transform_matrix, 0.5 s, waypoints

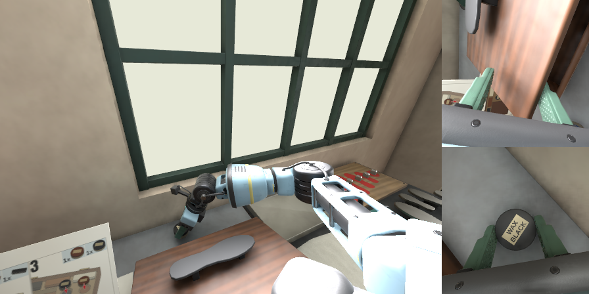R 588 -258 31, 35 30 -89, 65 -76 0, 52. L 333 -62 152, 54 -22 -81, -76 29 -58, 58. Base. Head -44 24. Camera 181 -64 543, 66 -64 -41, -70 -72 0
right matrix: 0.676 0.649 0.349 0.588 0.575 -0.761 0.302 -0.258 0.461 -0.003 -0.887 0.031; gripper: 0.052
left matrix: -0.364 -0.761 0.536 0.333 -0.931 0.290 -0.220 -0.062 0.012 -0.580 -0.815 0.152; gripper: 0.058
base: 0.000 0.000 0.000
head: -0.769 0.419

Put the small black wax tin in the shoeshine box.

right matrix: 0.585 0.754 0.299 0.553 0.665 -0.657 0.355 -0.298 0.464 -0.009 -0.886 0.101; gripper: 0.042
left matrix: -0.361 -0.762 0.538 0.335 -0.933 0.286 -0.221 -0.065 0.015 -0.581 -0.814 0.154
head: -0.767 0.420
